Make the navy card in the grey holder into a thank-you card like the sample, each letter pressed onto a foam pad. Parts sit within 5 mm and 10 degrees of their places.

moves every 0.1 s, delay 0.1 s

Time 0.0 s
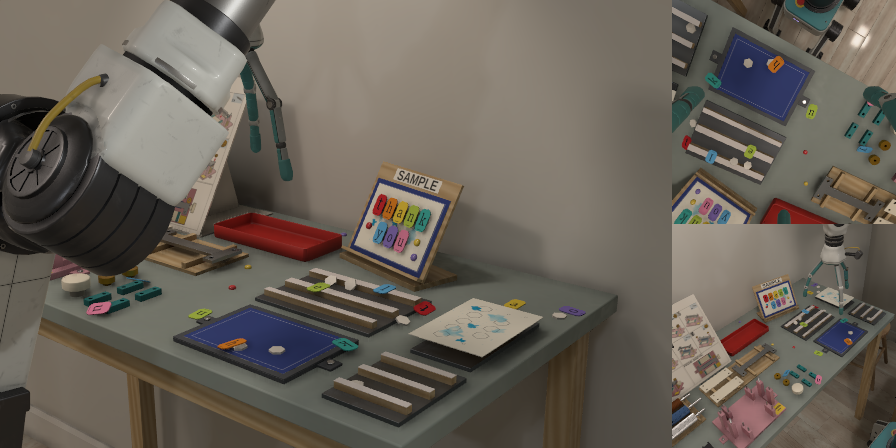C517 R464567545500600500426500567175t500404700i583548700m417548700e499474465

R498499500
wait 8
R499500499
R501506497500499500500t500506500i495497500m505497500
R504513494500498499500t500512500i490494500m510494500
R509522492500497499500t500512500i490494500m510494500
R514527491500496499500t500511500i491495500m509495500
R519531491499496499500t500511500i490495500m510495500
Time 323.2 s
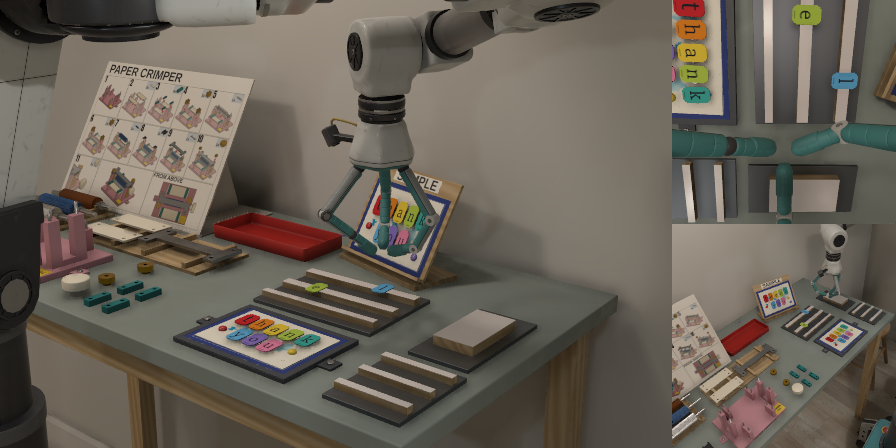C517 R515603546503600506588495547016t500486668i512507668m487508668e545501463

R528504524500465494500
R516502514500480496500
hold
hold
hold
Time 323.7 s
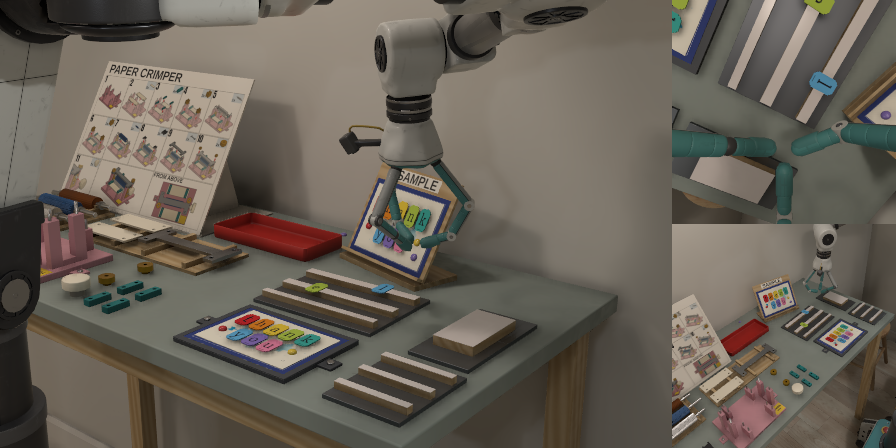C517 R524605554506600507563491577016t500486668i512507668m487508668e544502468

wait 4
R498498500
hold
hold
B501503500
B503510500
B506521500
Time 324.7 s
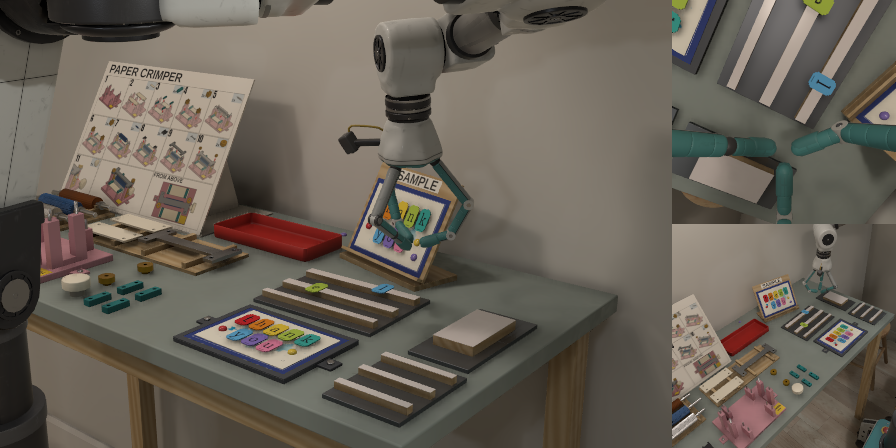C517 R524604554506600507563491577016t500486668i512507668m487508668e544502469

B510532499
R494498503 B513542499
B515551499
B517557499
B519561499
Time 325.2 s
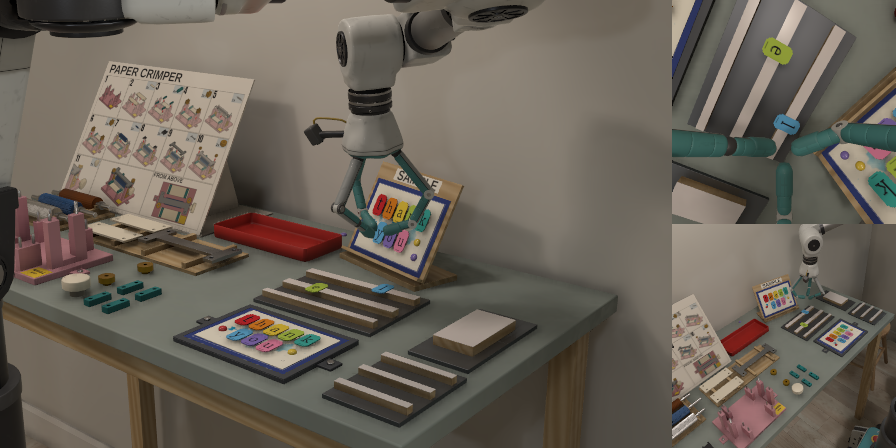C517 R510604570506600507563491577016t500486668i512507668m487508668e531502484

B520563499
B520564499
B520562499
B519560499
B517555499
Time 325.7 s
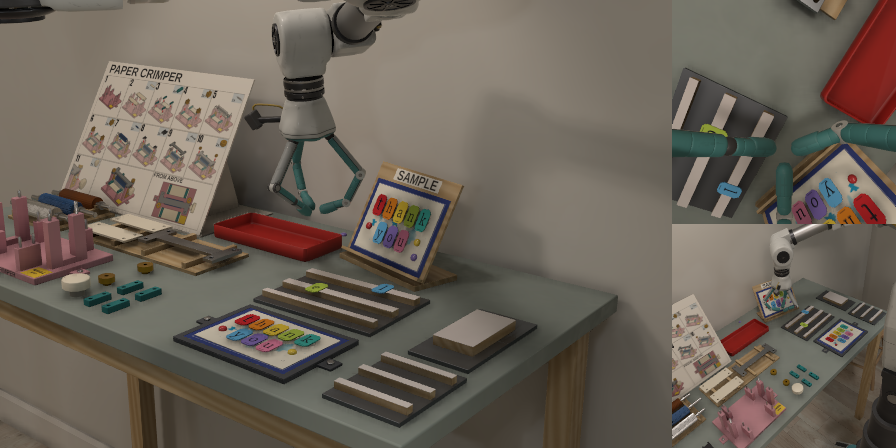C517 R487604597507600507564491576016t500486668i512507668m487508668e509502509

B514548500
B512539500
B509530500
B506520499
hold
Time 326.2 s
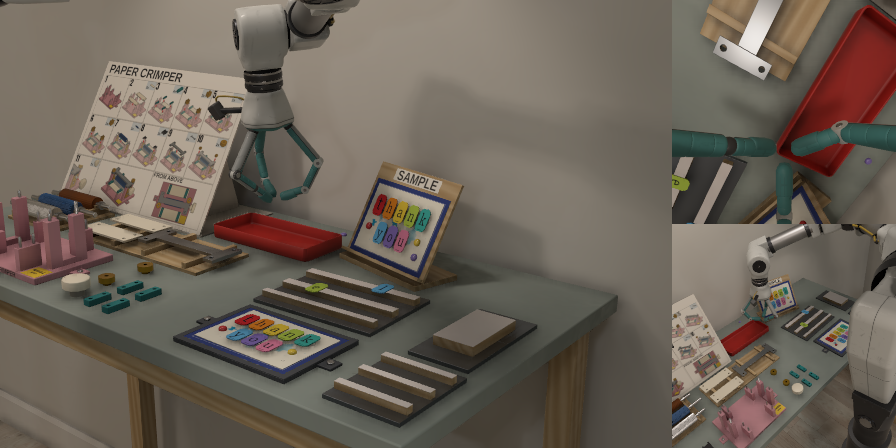C517 R472604614507600507564491576016t500486668i512507668m487508668e493502527

hold
hold
hold
hold
hold
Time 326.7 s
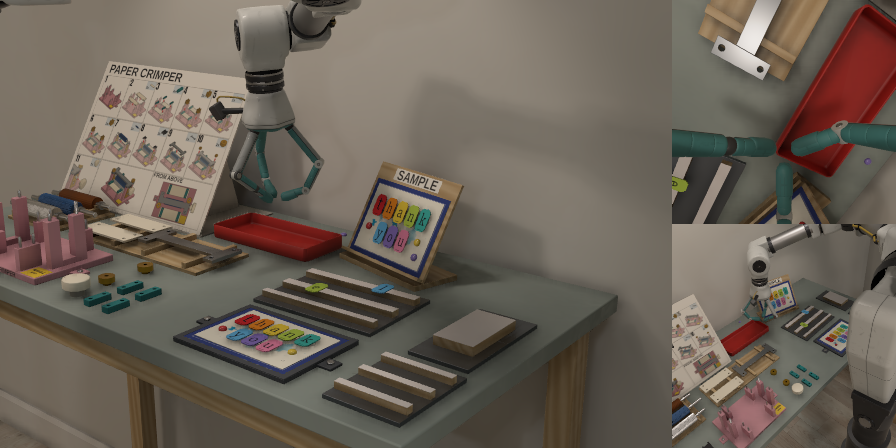C517 R473605614506600507564491576016t500486668i512507668m487508668e492502528

hold
hold
hold
hold
hold
R507503510
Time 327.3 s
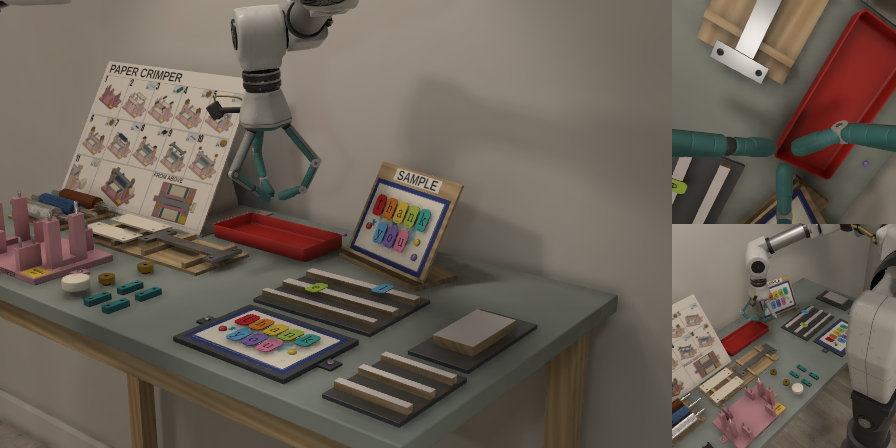C517 R472604615506600507564491576016t500486668i512507668m487508668e491502529

R516507521501500499500
R527513535502499499500
R534516544502499498500
R539520549503499498500
R541522550
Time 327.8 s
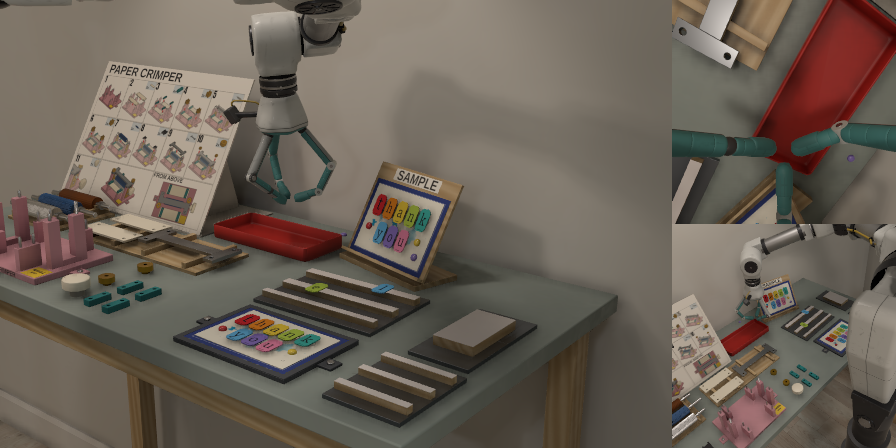C517 R480608624507599508563489577016t500486668i512507668m487508668e489506535

R541527547503500498500
R540530542503500498500
R534530532
R526527523502500498500
R516518513
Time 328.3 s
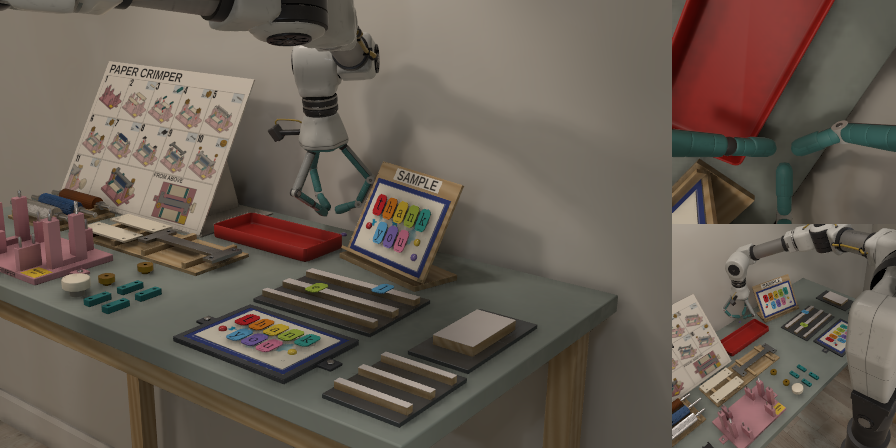C517 R496619643508599510563487576016t500486668i512507668m487508668e479517551

hold
hold
hold
hold
hold
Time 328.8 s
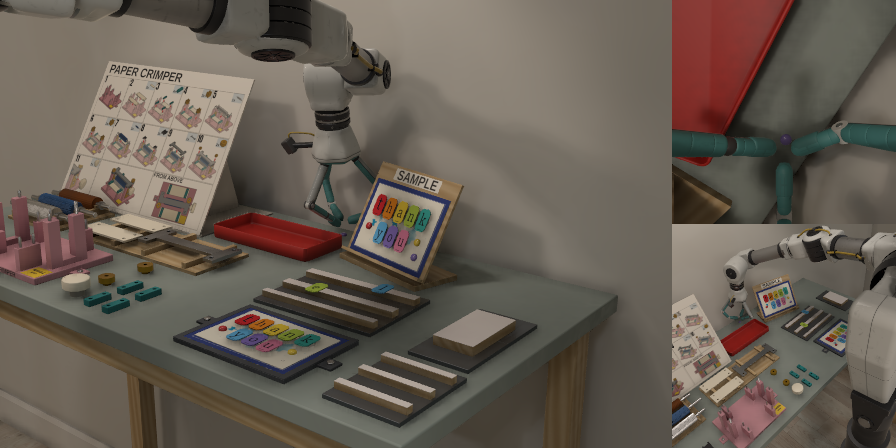C517 R501624646509599511563485576016t500486668i512507668m487508668e475522556

R499500500
R499502501499500501500
R499505501498500501500
R500506502498500501500
R500506501498500501500
R499506501498500502500
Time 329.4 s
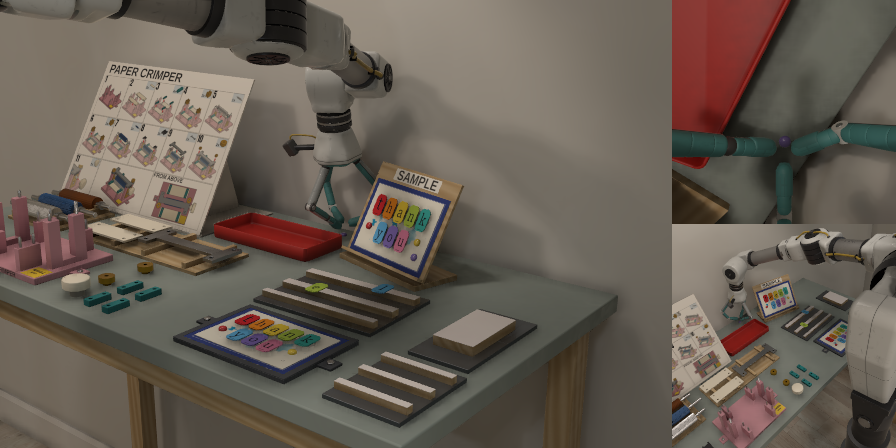C517 R501626647508599510563487577016t500486668i512507668m487508668e473523558

R499506500498500502500
R498506500
R499505499
R499504499
R499504499499500500500i500501500
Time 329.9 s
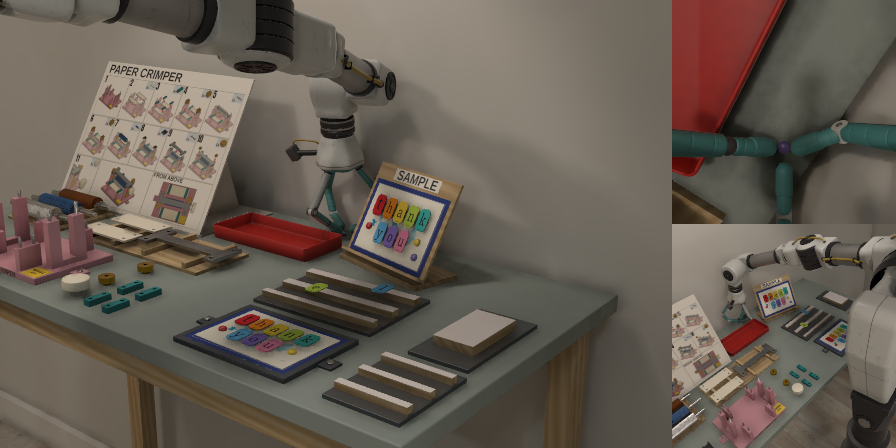C517 R501629647506599508563490577016t500486668i512507668m487508668e469526561

R498503500
hold
R498498499500500500500m500500499
hold
Rt500499501
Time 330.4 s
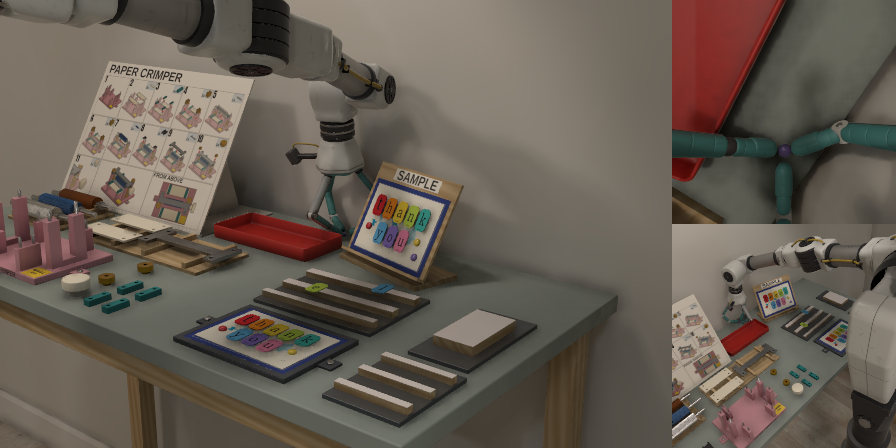C517 R501630647506599508563490577016t500486667i512507668m487507668e468527562

Ri501501500
Rt500498501
hold
Rt500502501i497499500m503499501
Rt500502499i497499498m502499499
R497499499t500504498i496498498m504498498
R497499499t500504498i496498498m503498498
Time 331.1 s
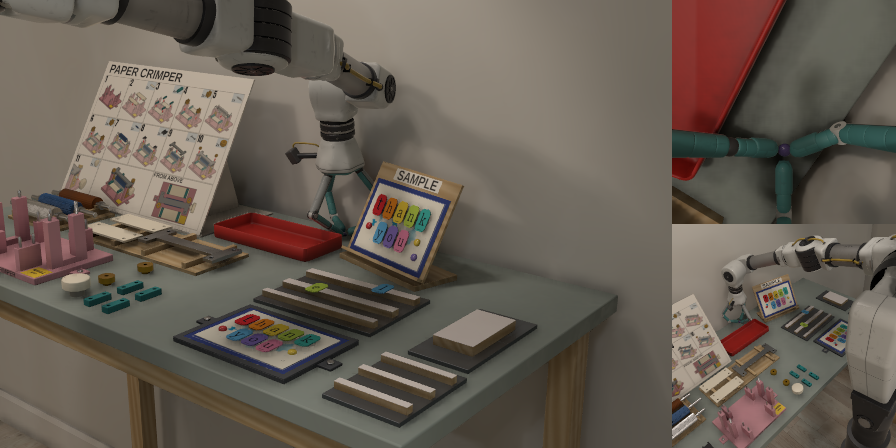C517 R501630647506599508563490577012t500488667i511506667m489506667e469527562

Ri497498499
R497498498m502499500
R496498497t500498502i502501502m499501502
R495498495499500500500m498501502
R495498495499500501500
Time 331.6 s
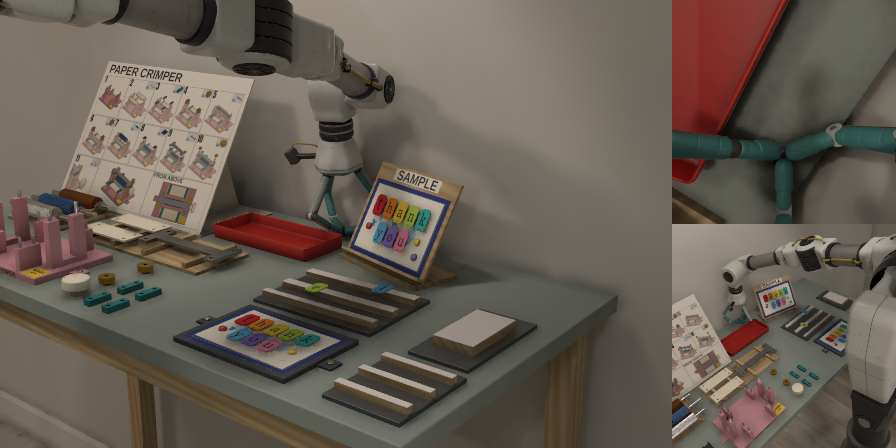C517 R501630647506600508563490577007t500490667i508505666m492505666e469527561

R494499494498500501500
R494499494498500502500
R494499494498500502500
R494499494498500502500
R494499494
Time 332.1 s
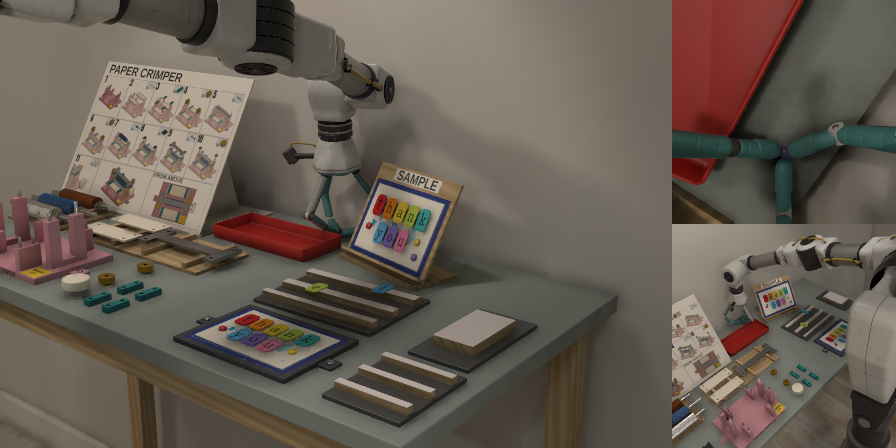C517 R499630645504600505563494577009t500489667i510505667m490505667e470527561

R493498494498500501500
R494498493498500501500
R494498494498500502500
R494499494498500502500
R494499494t500499500
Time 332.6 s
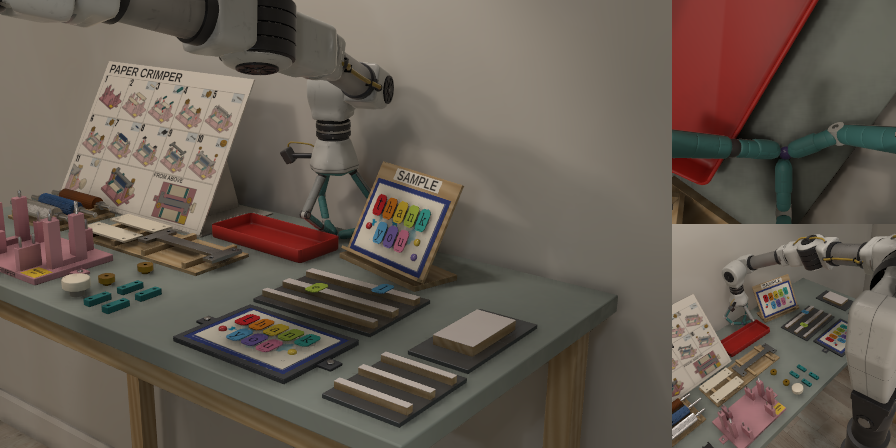C517 R497630642502600502563497577009t500490667i510505667m490505667e470527560

R494499494498500501500t500498501
R495499495
R496499496
R496499497499500500500
hold
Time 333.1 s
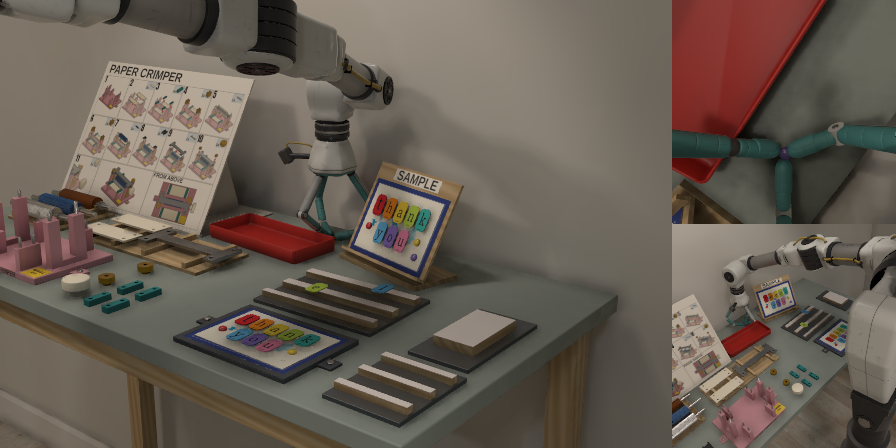C517 R496630641500600500563500577009t500489667i510505667m490505667e470527560

hold
R498499499500500500500
hold
hold
hold
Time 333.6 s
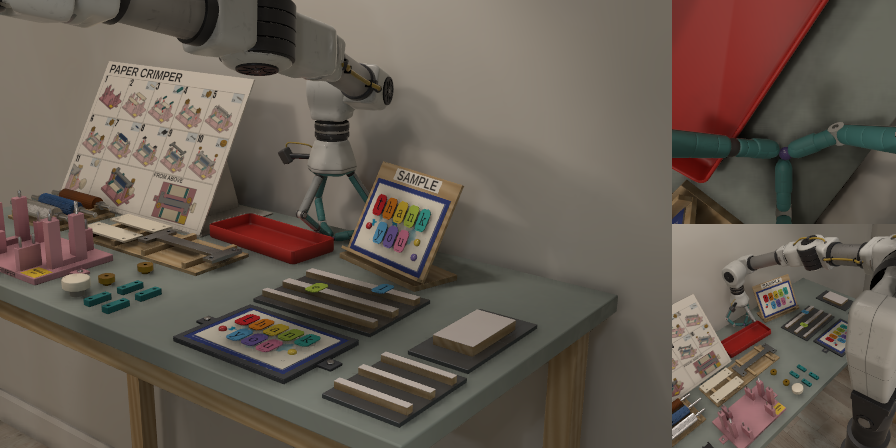C517 R495631640500600499563501577009t500489668i510505667m490505667e470527560

R499499500t500502500i498499500m502499500
R499499500500500500500t500505500i496498500m504498500
Rt500505500i496498500
R499499499t500500499i499500500m501500500
Rt500503497i495497496m505497496
hold
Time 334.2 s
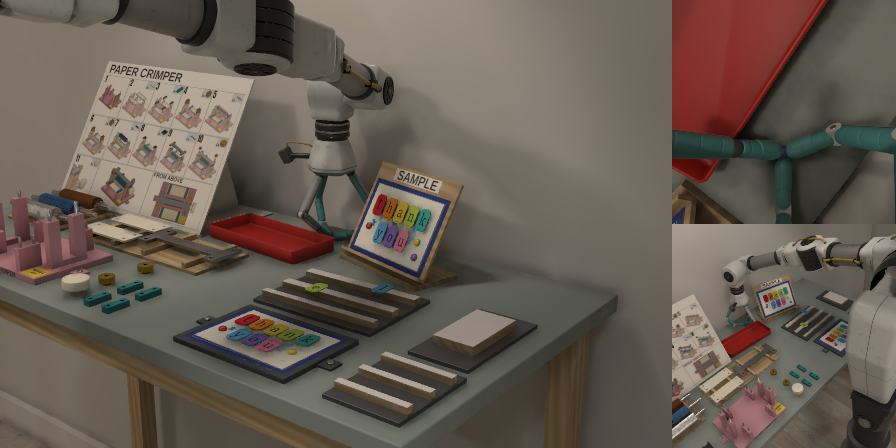C517 R495630640499600499563501577006t500491667i508504668m491504668e470527561

Ri494497497m506498497
Ri493497496m506497496
Rt500504498i492497496m507497496
Ri492496495m508496495
Rt500505498i491496495m509496495
Rt500506497i490495494m510496494
hold
Rt500507496i488495493m511495493
hold
R499497499t500508496i487494492m513494492
R499495499t500508495i486493491
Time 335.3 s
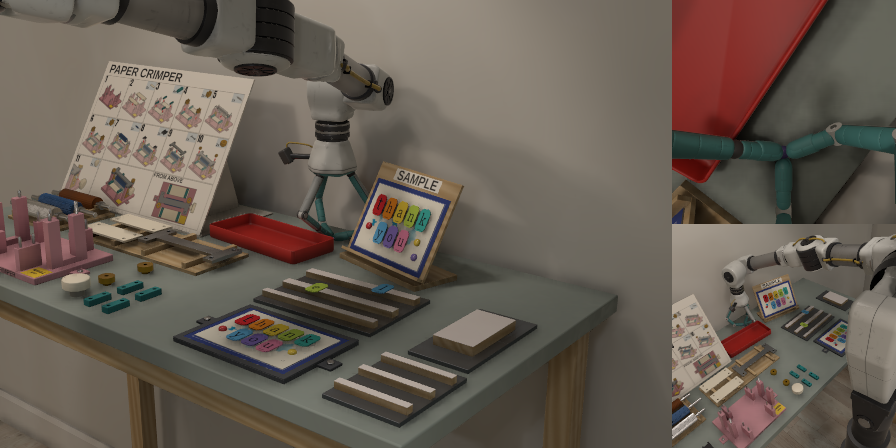C517 R495631640499600499563501577005t500492666i508505667m492504667e470527561

R497486500t500509495i485493491m514493491
R494474501501500499500
R487466495501501499500t500510494i484492489m516492489
R476465483501502500500
R463471468500504501500t500511493i482492488m517492488
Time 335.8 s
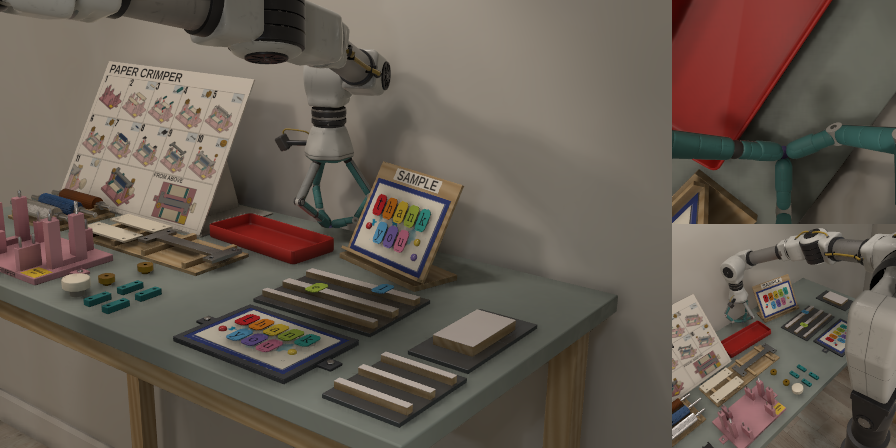C517 R494623640500600500564500577005t500492666i508505667m492505667e473523558

R453477454499506502500
R449482443498509503500
R453486433497514503500
R462490426497520503500
R473494420498527502500e524487434
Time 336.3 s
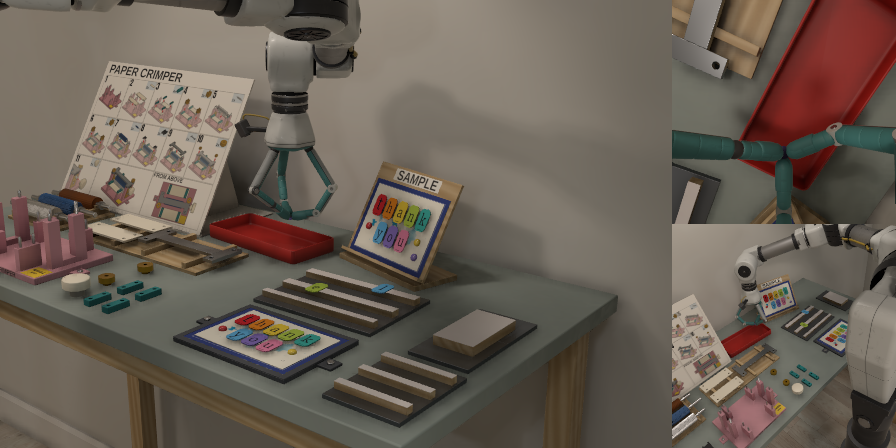C517 R476615620498600499573502569005t500492666i508505667m492505667e487513539

R485497418499532502500
R493500416499536502500
R500502416499538502500
R504503416499539501500t500511494m518491488
R506503416499539501500
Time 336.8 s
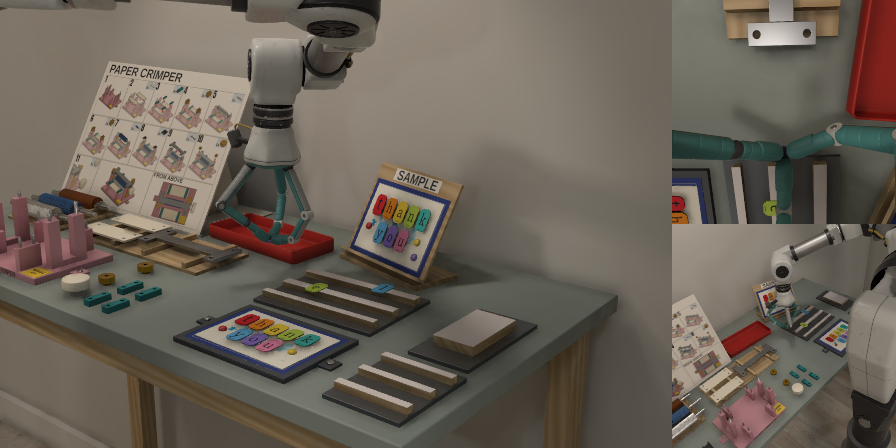C517 R472615586496600500596504528005t500492666i508505667m492505667e495509509

R507503416499540501500
R507504416499540501500
R507504417499540500500
R507504417499540500500
R507503417500540500500i481492487
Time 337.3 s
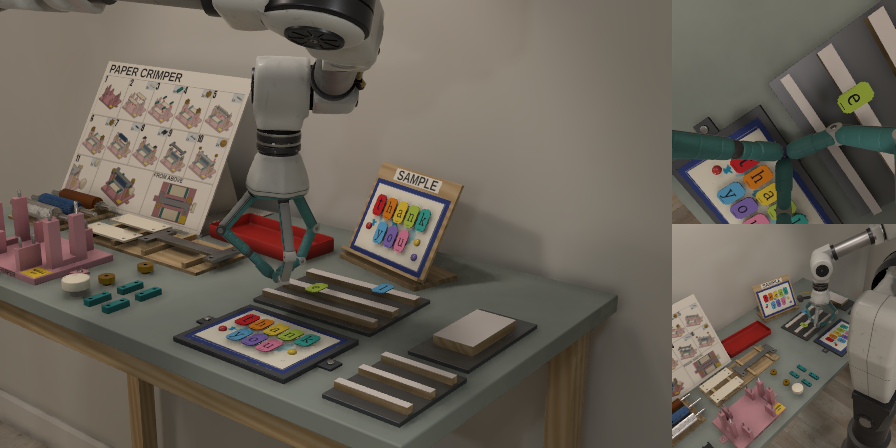C517 R476617552496600502596505473005t500492666i508505667m492505667e492508474

R508505418500539500500
R507508420499537500500
R506514430499530500500
R505520446499521500500m519492487
R503520465500512500500
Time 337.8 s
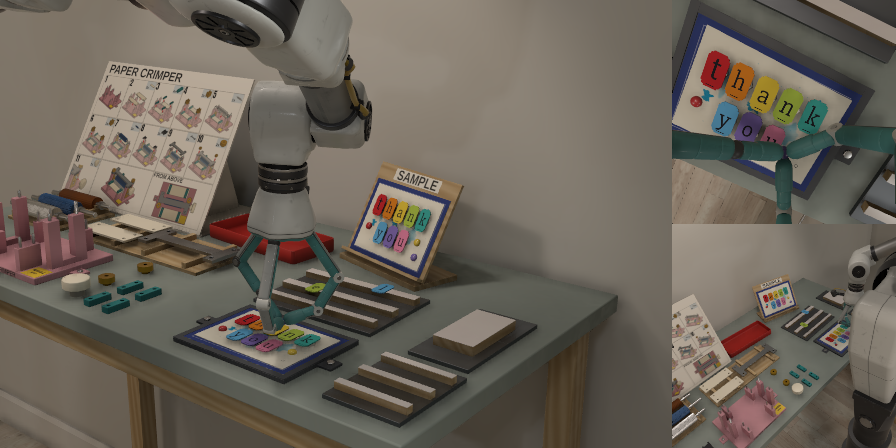C517 R480621520497600504570505429005t500492666i508505667m492505667e478504443

R501514481500506500500
Rt500510495
hold
hold
hold
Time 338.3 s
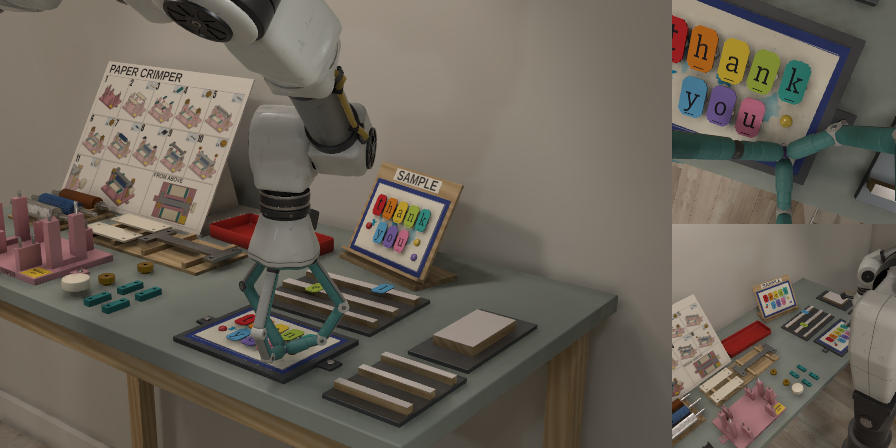C517 R481625513497600504564505424005t500492666i508505667m492505667e474502438

hold
hold
R499498501
Re498506498
hold
R499499501
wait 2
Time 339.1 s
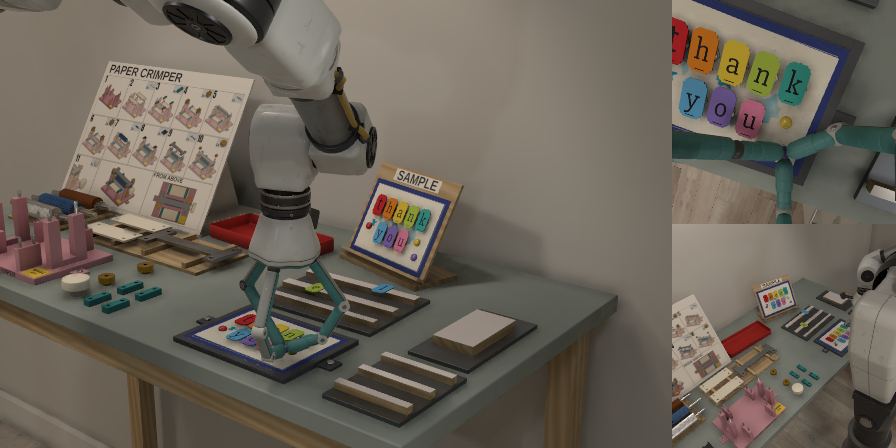C517 R481625514497600504565505424005t500492666i508505667m492505667e474503437

hold
R499502500t500509495i480492486
R499505499499500500500
R498507499
R498506500
R498505500
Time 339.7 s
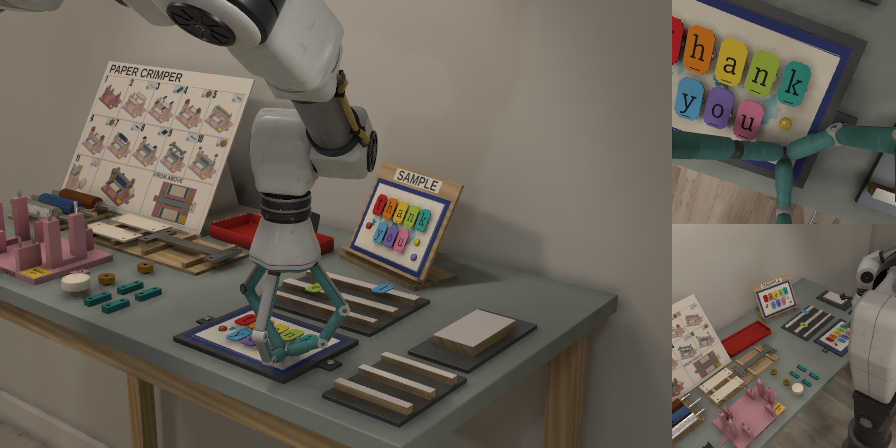C517 R481627513497600503565505424005t500492666i508505667m492505667e475503439

R499504500
R499503500
R499502500
hold
hold
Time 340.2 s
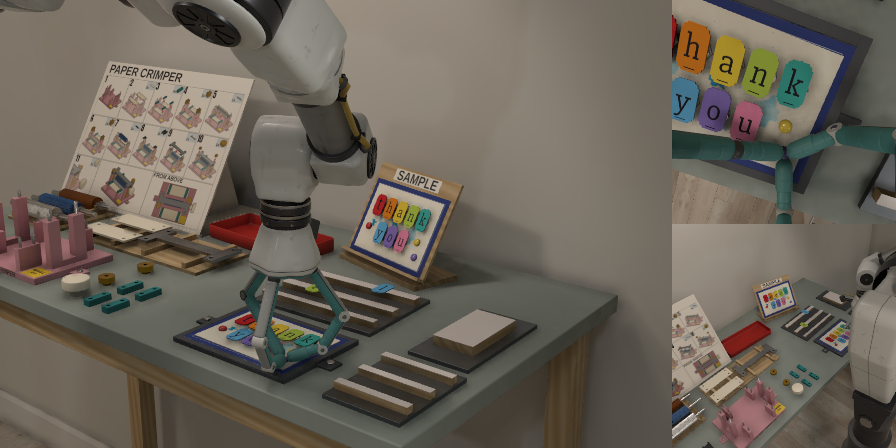C517 R481629513497600503564504424005t500492666i508505667m492505667e475503440

R499500500t500506497i485494491m515494491
R499498500t500502499i494498497m506498497
Rt500499500i500500501m500500501
Rt500499500i501501500m499501500
R498498500t500498500i502501500m498501500
Rt500497500i503502500m497502500
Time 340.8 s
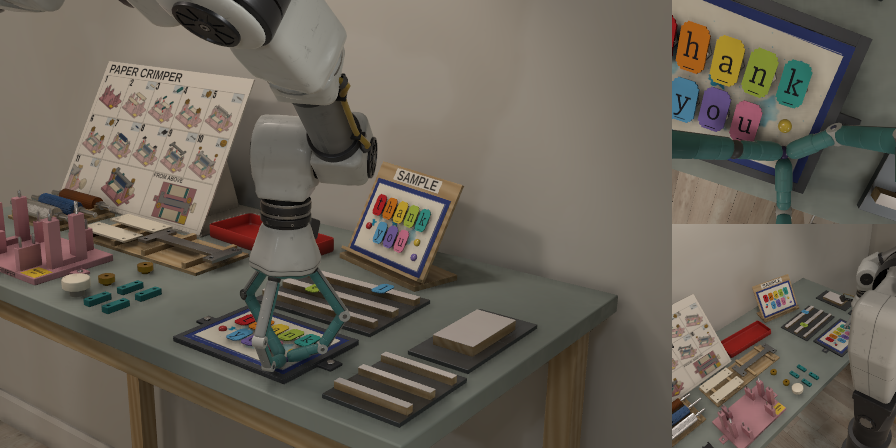C517 R481628513497600503564504424006t500491666i508505667m491505667e475503439

Rm498501500
Rt500498500
R499496501t500497501i502501500m498501500
R499493501t500497501e494501494
R499484502
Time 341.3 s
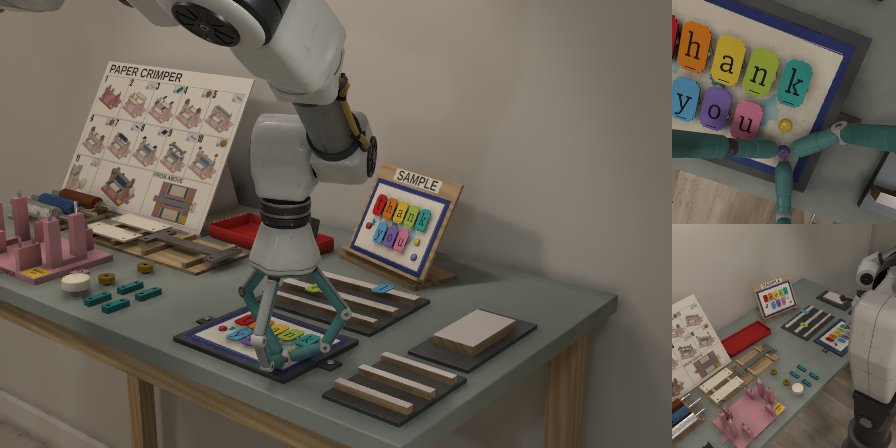C517 R481628513497600503565504424015t500487667i512507667m488507667e475503439

R498473505
R497466515t500494500i505503500m495503500
R496463529t500489500i510505500m491506500
R495465541t500485503i513508503m487508503
R495468548t500484518i514508518m486508518
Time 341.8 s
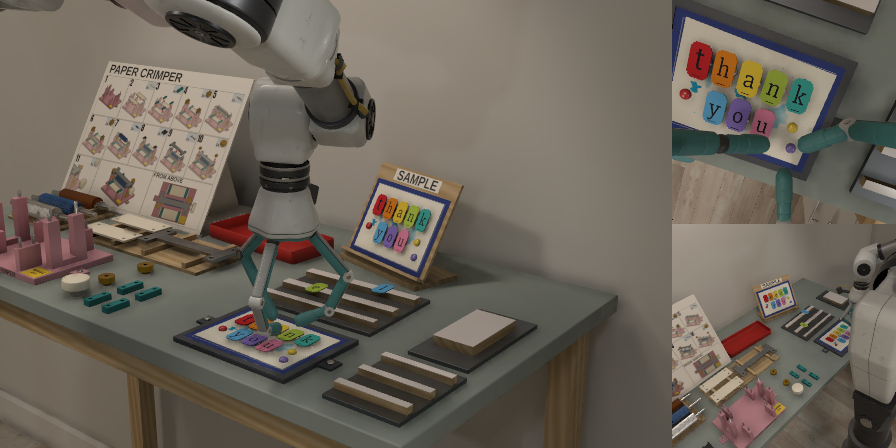C517 R480617519497600503564505424033t500477667i520511668m481512667e474503437

R495473547t500483531i510506528m490505528
R496478541t500485525i514508525m486508525
R496484530t500489511i514508513m486508513
Rt500484502i516509504m484509504
Rt500485501i512507501m488507501
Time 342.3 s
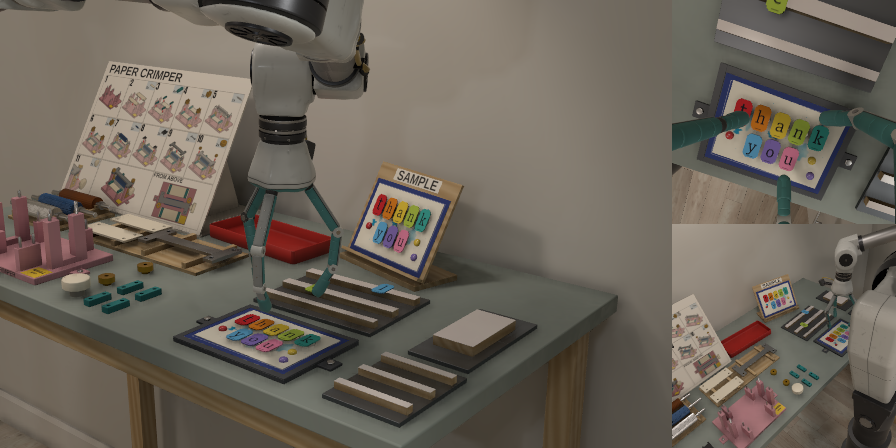C517 R479608536497600503564504424086t500452699i543525699m457525699e482505449

hold
Rt500497500
hold
R499497500
R503489500
R508479501
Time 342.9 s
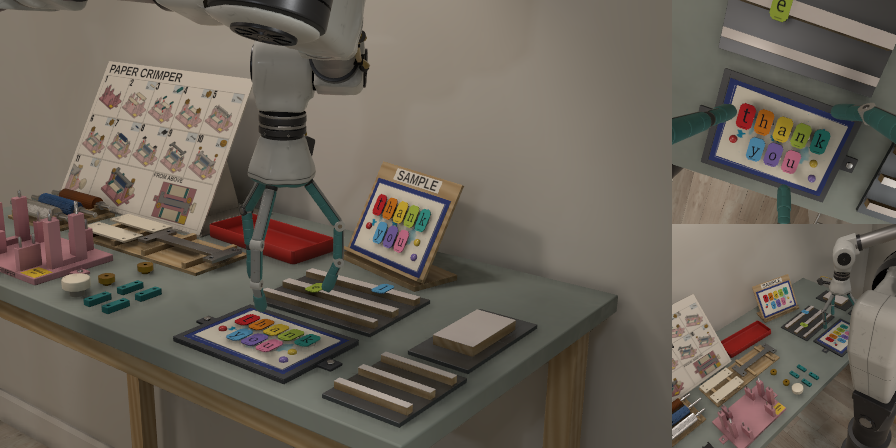C517 R479607537497600503564504424109t500439700i553531700m447530700e483505451

R513469501
R516463501
R516463500
R513468500
R508479500
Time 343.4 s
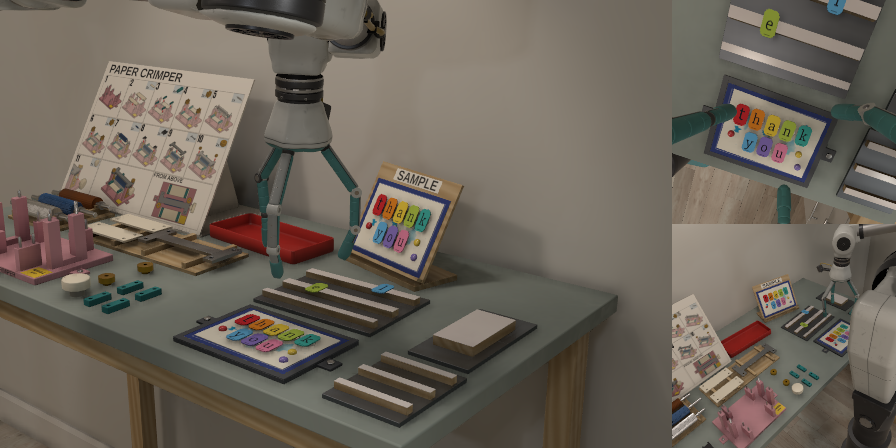C517 R485595537497600503564505424109t500439699i553531700m447530700e481503448

hold
hold
hold
hold
hold
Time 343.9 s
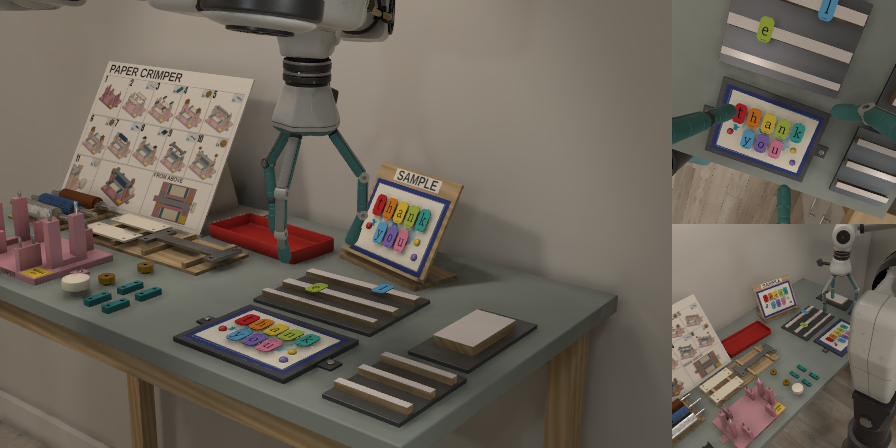C517 R487591537497600503564505424109t500439699i553531700m447530700e481503448

hold
hold
hold
hold
hold
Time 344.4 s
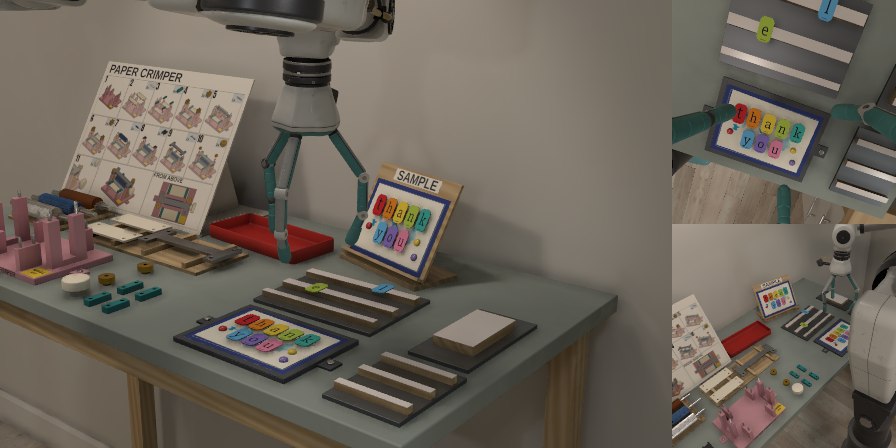C517 R487591537497600503564504424109t500439699i553531700m447530700e481503448

done
